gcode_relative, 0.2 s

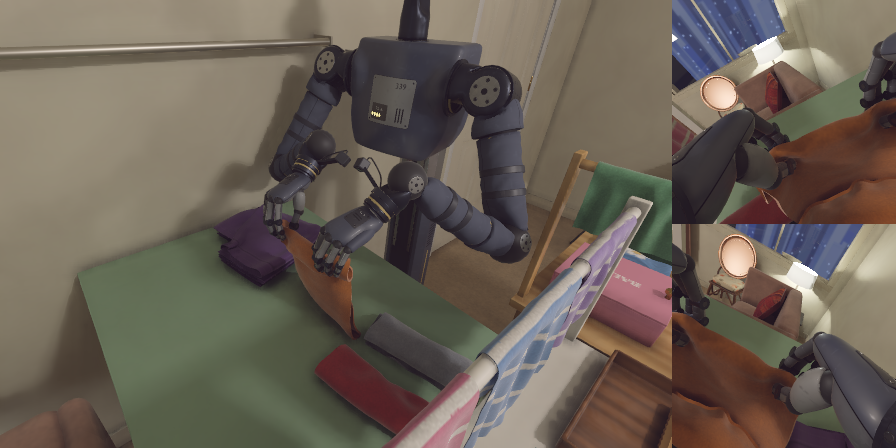R 472 -18 1007, 25 21 -95, 96 -16 22, 7, tips 16 38 123, 20 60 126, 4 60 125, -12 54 122, -28 56 109. L 495 121 1013, 17 -27 -95, -96 16 -22, 5, tips 16 -39 123, 22 -59 126, 4 -59 125, -12 -54 122, -28 -56 109. Base. Camera 909 486 1441, -66 -54 -53, -65 76 3

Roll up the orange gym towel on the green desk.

T1 G91 G1 X11.6 Y-3.6 Z26.2 A-0.7 B-2.2 C0.1 S0.0
T2 G91 G1 X12.4 Y-2.5 Z25.9 A-0.5 B-2.4 C0.1 S0.0
